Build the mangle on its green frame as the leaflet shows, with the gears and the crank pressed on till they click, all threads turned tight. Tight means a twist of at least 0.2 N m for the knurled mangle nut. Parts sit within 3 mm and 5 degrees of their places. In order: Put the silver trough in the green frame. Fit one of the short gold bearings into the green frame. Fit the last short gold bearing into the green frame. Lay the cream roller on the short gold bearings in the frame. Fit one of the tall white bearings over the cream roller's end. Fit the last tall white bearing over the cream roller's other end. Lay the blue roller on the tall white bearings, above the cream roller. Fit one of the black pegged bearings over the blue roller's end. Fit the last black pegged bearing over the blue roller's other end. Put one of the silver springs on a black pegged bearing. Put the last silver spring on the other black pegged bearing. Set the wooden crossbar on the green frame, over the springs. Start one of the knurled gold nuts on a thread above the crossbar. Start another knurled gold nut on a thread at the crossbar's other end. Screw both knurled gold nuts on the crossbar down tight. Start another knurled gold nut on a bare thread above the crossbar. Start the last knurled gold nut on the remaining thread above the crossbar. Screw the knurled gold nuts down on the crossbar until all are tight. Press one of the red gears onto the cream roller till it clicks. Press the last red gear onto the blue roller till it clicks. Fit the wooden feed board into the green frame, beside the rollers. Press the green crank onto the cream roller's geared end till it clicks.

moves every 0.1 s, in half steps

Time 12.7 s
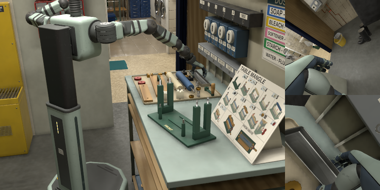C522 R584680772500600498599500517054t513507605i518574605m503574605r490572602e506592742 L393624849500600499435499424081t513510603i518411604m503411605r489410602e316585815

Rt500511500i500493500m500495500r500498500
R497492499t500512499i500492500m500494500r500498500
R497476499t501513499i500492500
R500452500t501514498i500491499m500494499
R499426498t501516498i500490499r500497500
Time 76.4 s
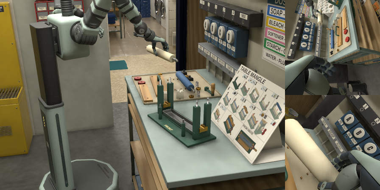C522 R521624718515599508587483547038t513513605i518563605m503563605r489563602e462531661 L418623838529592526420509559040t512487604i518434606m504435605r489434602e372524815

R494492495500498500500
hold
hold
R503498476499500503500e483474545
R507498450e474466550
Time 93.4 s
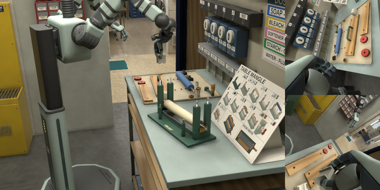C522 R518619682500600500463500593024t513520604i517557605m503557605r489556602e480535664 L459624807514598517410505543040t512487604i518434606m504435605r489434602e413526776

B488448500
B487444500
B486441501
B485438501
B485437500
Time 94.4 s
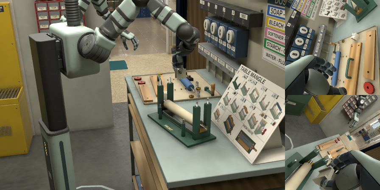C522 R538619617500600500463500593024t512520604i518557605m504557605r490556602e499535601 L479624742513598518410505542040t512487604i518434606m504435605r489434602e432526713

B487445500
B488449500
B489454500
B490459500
B491465500
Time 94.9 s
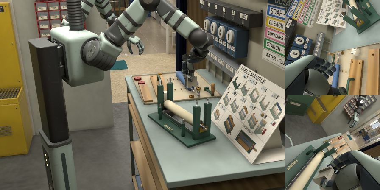C522 R546619591500600501463500593024t512520604i518557605m504557605r490556602e507535575 L487623716513598518409505542040t512487604i518434606m504435605r489434602e440526687

B493471500
B495477500
B497484500
Rt502521494 B498492501
hold
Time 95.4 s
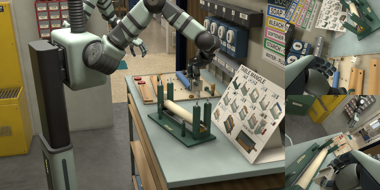C522 R549619580500600501463499593024t512520604i518557605m504557605r490556602e510535564 L490623705513598518409505542040t512487604i518434606m504435605r489434602e443526677

hold
hold
hold
hold
hold
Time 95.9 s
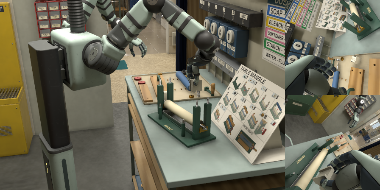C522 R549619581500600500463500593024t513520604i518557605m504557605r490556602e510535564 L489624705513598518409505542040t512487604i518434606m504435605r489434602e443526677

hold
hold
L513516494498498501500t501499500i500501500m500501500r500501500
L531532486495494504500
L550548478493490504500
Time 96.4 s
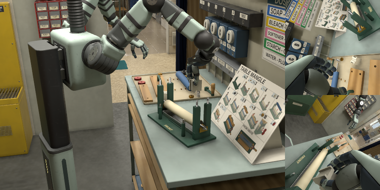C522 R548619581500600500463500593024t513520604i518557605m504557605r490556602e510535564 L492627704512598516409504540039t513486604i518435606m504435605r489434602e446528677

L563558474491488505500
L569564472489488505500e547542510
L568566470489488505500e543544516
L568566470489488505500e541546519
L568566470489486505500e539550519
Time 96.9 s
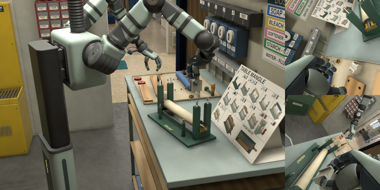C522 R549619581500600500463500593024t513520604i518557605m504557605r490556602e510535564 L510643697504600508404502530038t513486604i518435606m504435605r489434602e459540679

L567564473490486503500
L561560475490488503500
L548546479492492502500
L533532486494494502500
L515518493
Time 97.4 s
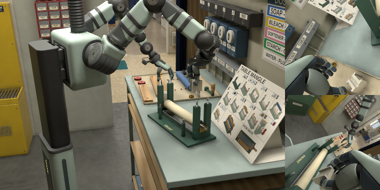C522 R549619581500600500463500593024t513520604i518557605m504557605r490556602e510535564 L525657691500600500402500520038t513486604i518435606m504435605r489434602e468552681

hold
L498500501
hold
L497504499
L496526493e503514516
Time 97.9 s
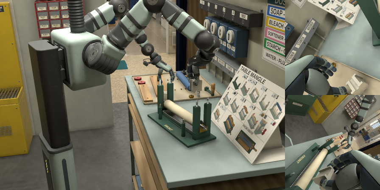C522 R549619581500600500463500593024t513520604i518557605m504557605r490556602e510535564 L526658690500600500402500520038t513486604i518435606m504435605r489434602e468553681

L491550486498498501500e507528523
L491566484499498503500e515542516
L493570485
L495556491
L496536495
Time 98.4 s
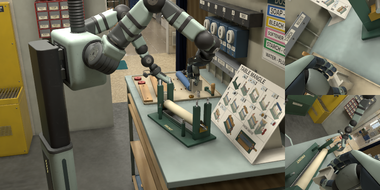C522 R549619581500600500463500593024t513520604i518557605m504557605r490556602e510535564 L525674687499600499402499519038t513486604i518435606m504435605r489434602e472564685

L497518499
hold
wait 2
Lt500497500i500504500m500504500r500503500
Lt500495500i500506500m500505500r500505500
Li500506500m500505500
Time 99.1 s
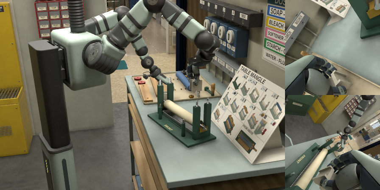C522 R549619581500600500463500593024t513520604i518557605m504557605r490556602e510535564 L525675687499600499402499519033t513484605i518438606m504438605r489437602e472565685

Lt500496500i500506500m500505500r500505500
Lt500496500i500506500m500505500r500505500
Lt500501500m500506500r500505500
Lt500495499i500504499m500501499r500506500
Lt501486497i500507498m500502499r500506500
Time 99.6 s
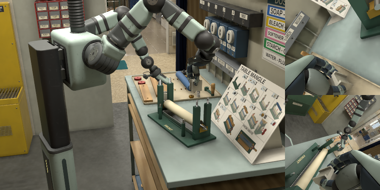C522 R549619581500600500463500593024t513520604i518557605m504557605r490556602e510535564 L525675687499600499402499519027t513483605i518444606m504444606r489444602e472565685

Lt502477494i500509497m500503498
Lt501477493i499511496m500504498r500503499
L498492501t501477493i499513496m500506498r501504498
L498474501t500478493r501505498
L498450501i500514496r501504499
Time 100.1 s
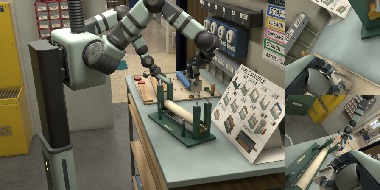C522 R549619581500600500463500593024t513520604i518557605m504557605r490556602e510535564 L525673687499600499402499519024t514480604i517443605m503444605r490445602e472563684

L497430499r500503499
L490416501500502500500
L478408509500508500500
L460410519500514500500
L441422527500520500500
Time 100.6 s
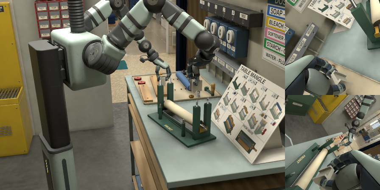C522 R549619581500600500463500593024t513520604i518557605m504557605r490556602e510535564 L521651688499600499403499524024t514480604i518444606m503444605r489445602e462546682

L430430532500524500500
L427434533500524500500
L425434534500524500500t499478493
L425434534501526502500
L427434533501526502500
